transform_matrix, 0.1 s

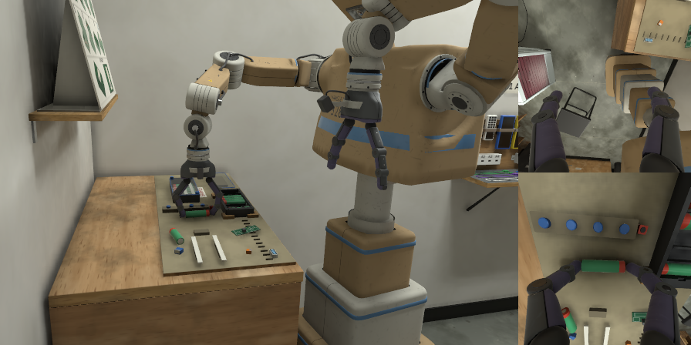R 448 -181 23, 0 0 -100, -99 14 0, 66, tips 0 -42 145, 0 41 144. L 279 254 233, 0 0 -100, 0 -100 0, 126, tips 0 75 146, 0 -74 147. Base. Camera 757 848 413, -42 -88 -25, -91 42 4
right matrix: -0.137 -0.991 -0.001 0.448 -0.991 0.137 0.001 -0.181 -0.001 0.001 -1.000 0.023; gripper: 0.066; thumb: 0.000 -0.042 0.145; index: 0.000 0.041 0.144
left matrix: 1.000 0.001 -0.002 0.279 0.001 -1.000 0.001 0.254 -0.002 -0.001 -1.000 0.233; gripper: 0.126; thumb: 0.000 0.075 0.146; index: 0.000 -0.074 0.147
base: 0.000 0.000 0.000

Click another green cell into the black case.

right matrix: -0.111 -0.994 -0.002 0.448 -0.994 0.111 0.001 -0.181 -0.001 0.002 -1.000 0.035; gripper: 0.057; thumb: 0.000 -0.037 0.139; index: 0.000 0.031 0.130
left matrix: 1.000 0.001 -0.003 0.279 0.001 -1.000 0.002 0.254 -0.003 -0.002 -1.000 0.233
